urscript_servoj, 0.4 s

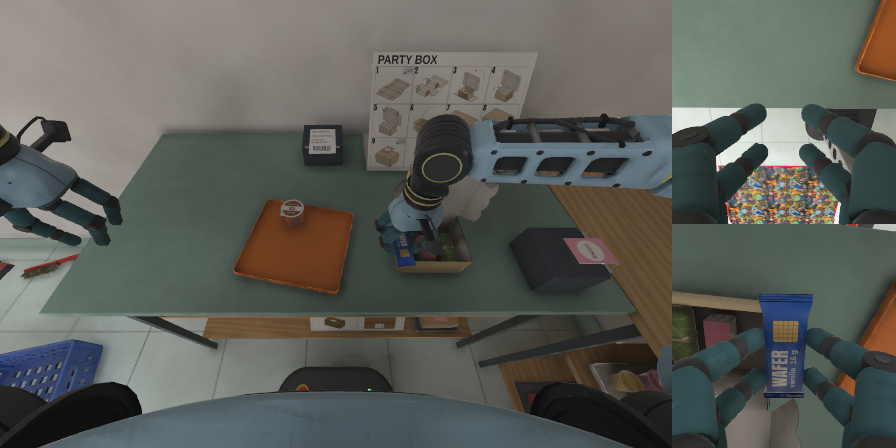R joints 109 46 -109 124 99 -78 -22, 379 -132 96, 0 1 -100, -11 99 1, 29, tips 19 -21 130, 19 24 131, -19 23 130, -19 -22 130. L joints 135 92 -109 126 -76 112 -54, 331 368 212, 0 -1 -100, 0 -100 1, 26, tips 19 21 131, 19 -21 131, -19 -21 131, -19 21 131. Torso joints 622. Base. Head 0 54. Camera 125 1 512, 58 0 -81, 0 -100 0
servoj([1.9093, 0.8068, -1.8978, 2.1633, 1.7203, -1.3692, -0.3791]) # right
rq_move(190) # right
set_thumb([0.019, -0.021, 0.130]) # right
set_index([0.019, 0.024, 0.131]) # right
set_middle([-0.019, 0.023, 0.130]) # right
set_ring([-0.019, -0.022, 0.130]) # right
servoj([2.3496, 1.6140, -1.9007, 2.1905, -1.3191, 1.9483, -0.9350]) # left
rq_move(196) # left
set_thumb([0.019, 0.021, 0.131]) # left
set_index([0.019, -0.021, 0.131]) # left
set_middle([-0.019, -0.021, 0.131]) # left
set_ring([-0.019, 0.021, 0.131]) # left
set_torso([0.622])
set_base([0.000, 0.000, 0.0000])
set_head([0.0006, 0.9492])

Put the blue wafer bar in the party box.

servoj([1.9335, 1.0245, -1.9714, 2.1018, 1.6873, -1.4043, -0.5328]) # right
rq_move(224) # right
set_thumb([0.019, -0.001, 0.122]) # right
set_index([0.019, -0.008, 0.116]) # right
set_middle([-0.019, -0.008, 0.117]) # right
set_ring([-0.019, 0.008, 0.116]) # right
servoj([2.3495, 1.6109, -1.9008, 2.1879, -1.3193, 1.9487, -0.9352]) # left
set_base([0.000, 0.000, -0.0001])
set_head([0.0024, 0.9481])
